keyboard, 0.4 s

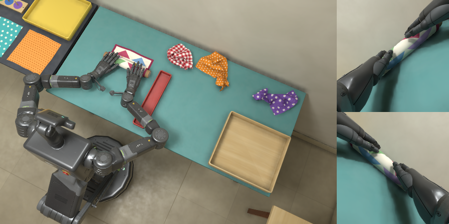R -204 1634 700, 11 86 50, 19 -51 84, 30, tips 55 104 74, 27 143 97, 4 154 102, -17 145 98, -40 123 85. L -353 1638 771, 31 85 42, -52 52 -68, 30, tips 55 -104 74, 27 -145 94, 4 -153 102, -18 -145 98, -40 -123 84. Base. Camera 1626, 1 96 28, 100 -1 0

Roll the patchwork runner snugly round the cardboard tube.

R> f2 w1 x1 L> x1 index 0 1 1 little 0 0 1
